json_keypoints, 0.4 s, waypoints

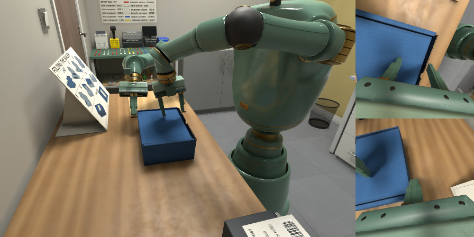R 616 -76 884, 18 68 -71, 98 -19 7, 0. L 481 -1 902, -16 2 -99, -98 12 16, 63. Base. Camera 734 696 1258, -32 -82 -47, -93 36 1
{"right": {"points": [594.1, -157.9, 968.4, 606.2, -74.0, 882.8, 625.8, -77.8, 884.3]}, "left": {"points": [499.9, -4.3, 1020.5, 440.2, 3.4, 908.8, 521.0, -6.3, 895.4]}, "base": [0.0, 0.0, 0.000]}

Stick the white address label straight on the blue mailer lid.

{"right": {"points": [568.9, -136.9, 1035.3, 576.7, -52.6, 949.6, 596.4, -55.8, 950.6]}, "left": {"points": [505.3, 61.3, 1069.5, 473.7, 65.5, 946.7, 555.5, 55.7, 953.1]}, "base": [0.1, -0.1, 0.000]}
